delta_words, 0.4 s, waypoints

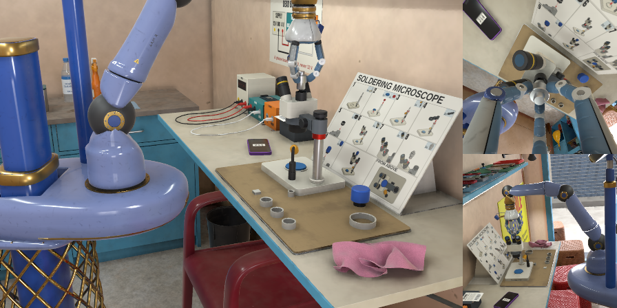R 183 220 1275, 0 100 1, 41 1 -91, 27, tips 0 -22 146, 18 10 146, -19 10 146. Base. Camera 507, 0 32 95, 100 1 0

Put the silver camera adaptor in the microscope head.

R down 7 tipaway 0 close 15t500510496i490494496m512492494 B500500500
